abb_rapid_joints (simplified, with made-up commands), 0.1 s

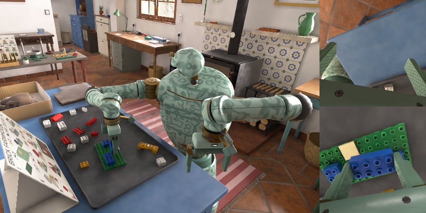R joints 106 49 -71 113 143 -134 -25, 518 -224 72, 0 0 -100, 66 75 0, 62. L joints 149 36 -112 92 -96 111 -133, 568 196 182, 1 0 -100, 53 -85 1, 110. Torso joints 129. Base. Camera 1105 281 664, -80 -39 -46, -46 89 4
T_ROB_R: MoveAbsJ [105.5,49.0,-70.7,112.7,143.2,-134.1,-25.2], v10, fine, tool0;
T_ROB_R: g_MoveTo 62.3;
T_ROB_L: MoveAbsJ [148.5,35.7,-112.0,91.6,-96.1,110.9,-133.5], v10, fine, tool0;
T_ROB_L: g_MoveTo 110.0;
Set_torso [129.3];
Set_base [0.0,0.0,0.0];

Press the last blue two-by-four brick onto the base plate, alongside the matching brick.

T_ROB_R: MoveAbsJ [103.0,45.3,-69.5,110.8,140.4,-134.2,-29.7], v200, fine, tool0;
T_ROB_R: g_MoveTo 52.4;
Set_base [0.0,-0.1,0.0];
